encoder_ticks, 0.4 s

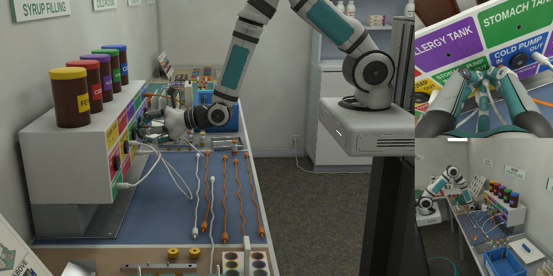R joints 0 39 122 10 -58 158, 726 -30 982, 96 -14 -23, -26 -28 -92, 10, tips 0 -8 143, 10 -3 144, 11 11 147, -9 12 147, -10 -2 145. Torso joints 697. Base. Camera 495 1192 1375, 2 -94 -33, -100 -2 -2
2043,2497,3432,2159,1387,3849,10,0,-8,143,10,-3,144,11,11,147,-9,12,147,-10,-2,145,697,0,0,2048

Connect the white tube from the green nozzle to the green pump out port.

2042,2480,3466,2159,1370,3851,36,0,-25,147,25,-8,146,15,21,147,-15,21,147,-24,-8,146,697,0,0,2048
